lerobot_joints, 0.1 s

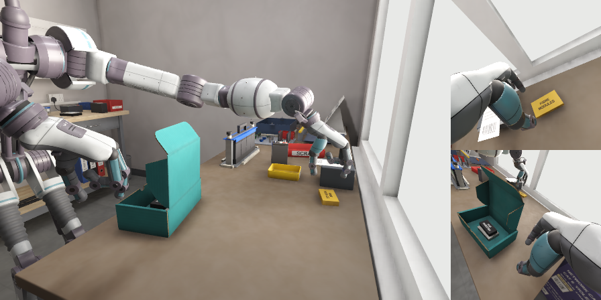R joints 129 54 -121 109 101 -31 10, 682 -139 154, -17 20 -97, 75 66 0, 31, tips 21 23 154, 22 93 155, 8 54 93. L joints 95 32 -63 43 49 -57 31, 1023 437 83, -1 0 -100, -95 -32 1, 46, tips 21 -12 153, 21 -104 155, 9 -54 93. Torso joints 471. Base. Camera 1136 -410 364, -50 83 -26, 86 52 0
{"right_j1.pos": 128.8, "right_j2.pos": 53.9, "right_j3.pos": -120.6, "right_j4.pos": 109.2, "right_j5.pos": 101.5, "right_j6.pos": -30.7, "right_j7.pos": 10.3, "right_grip.pos": 26, "right_thumb_x.pos": 21.2, "right_thumb_y.pos": 22.7, "right_thumb_z.pos": 153.5, "right_index_x.pos": 21.6, "right_index_y.pos": 93.2, "right_index_z.pos": 154.7, "right_middle_x.pos": 8.4, "right_middle_y.pos": 54.2, "right_middle_z.pos": 93.0, "left_j1.pos": 94.6, "left_j2.pos": 32.2, "left_j3.pos": -62.5, "left_j4.pos": 42.8, "left_j5.pos": 48.6, "left_j6.pos": -56.7, "left_j7.pos": 31.0, "left_grip.pos": 39, "left_thumb_x.pos": 21.0, "left_thumb_y.pos": -12.5, "left_thumb_z.pos": 153.1, "left_index_x.pos": 21.3, "left_index_y.pos": -103.7, "left_index_z.pos": 154.7, "left_middle_x.pos": 8.7, "left_middle_y.pos": -54.1, "left_middle_z.pos": 92.7, "t1.pos": 470.7, "forward.pos": 0.0, "left.pos": 0.0, "turn_left.pos": 0.0}

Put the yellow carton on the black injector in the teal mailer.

{"right_j1.pos": 128.7, "right_j2.pos": 53.9, "right_j3.pos": -120.6, "right_j4.pos": 109.1, "right_j5.pos": 101.6, "right_j6.pos": -30.7, "right_j7.pos": 10.2, "right_grip.pos": 26, "right_thumb_x.pos": 21.5, "right_thumb_y.pos": 22.1, "right_thumb_z.pos": 153.0, "right_index_x.pos": 21.5, "right_index_y.pos": 93.1, "right_index_z.pos": 154.7, "right_middle_x.pos": 8.3, "right_middle_y.pos": 54.3, "right_middle_z.pos": 93.4, "left_j1.pos": 94.4, "left_j2.pos": 32.3, "left_j3.pos": -62.7, "left_j4.pos": 43.3, "left_j5.pos": 48.1, "left_j6.pos": -56.6, "left_j7.pos": 31.6, "left_grip.pos": 39, "left_thumb_x.pos": 21.1, "left_thumb_y.pos": -12.5, "left_thumb_z.pos": 153.1, "left_index_x.pos": 21.4, "left_index_y.pos": -103.5, "left_index_z.pos": 154.7, "left_middle_x.pos": 8.6, "left_middle_y.pos": -54.3, "left_middle_z.pos": 92.5, "t1.pos": 470.8, "forward.pos": 0.0, "left.pos": -0.2, "turn_left.pos": 0.0}
